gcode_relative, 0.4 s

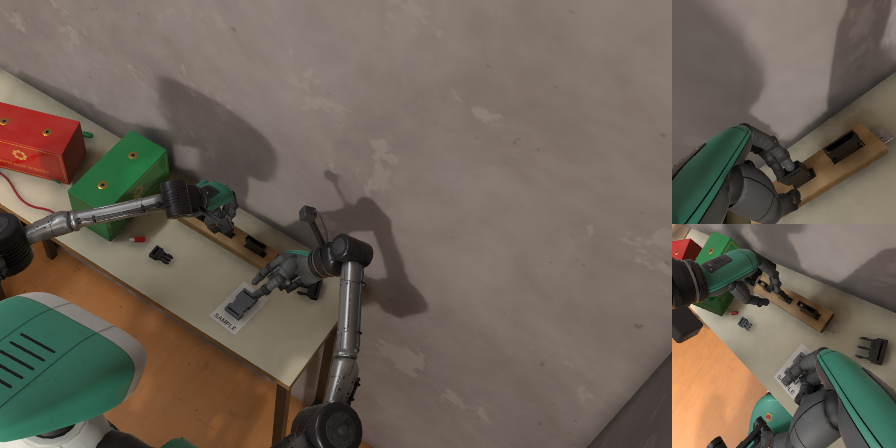R 530 -60 957, -77 45 -45, 63 44 -64, 39, tips 15 9 124, 15 84 125, 7 44 74, -10 40 66, -22 39 60. L 654 116 885, 3 -1 -100, -100 4 -3, 21, tips 15 -29 125, 23 -64 125, 6 -64 124, -10 -40 65, -21 -39 59. Camera -225 -524 2455, 53 23 -82, 51 -86 9

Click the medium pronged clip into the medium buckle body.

T1 G91 G1 X-0.1 Y0.0 Z0.0 A0.0 B0.0 C0.0 S38.9
T2 G91 G1 X1.6 Y-0.8 Z13.0 A0.0 B0.0 C0.0 S22.4
T2 M100 (middle) -0.2 -1.0 0.5
T2 M100 (little) 0.0 0.0 1.1
